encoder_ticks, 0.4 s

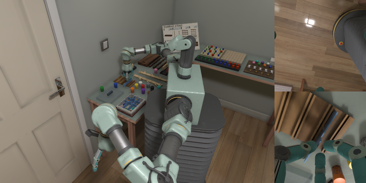R joints 74 74 -80 93 -126 103 10, 440 -503 65, 0 0 -100, -91 40 0, 14, tips 0 -15 146, 13 7 146, -13 7 147. L joints 133 82 -105 126 -121 138 -75, 306 402 266, 0 0 -100, 35 -94 0, 142, tips 0 82 147, 71 -41 147, -71 -41 147. Torso joints 334. Base. Camera 107 863 966, 15 -79 -60, -99 -17 -2
2893,2893,1140,3101,610,3215,2162,14,0,-15,146,13,7,146,-13,7,147,3559,2980,848,3483,671,3617,1191,142,0,82,147,71,-41,147,-71,-41,147,334,0,0,2048

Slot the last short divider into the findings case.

2872,2890,1140,3096,616,3188,2172,14,0,-15,146,13,7,146,-12,7,146,3559,2980,848,3483,671,3617,1191,142,0,82,147,71,-41,147,-71,-41,147,334,0,0,2048
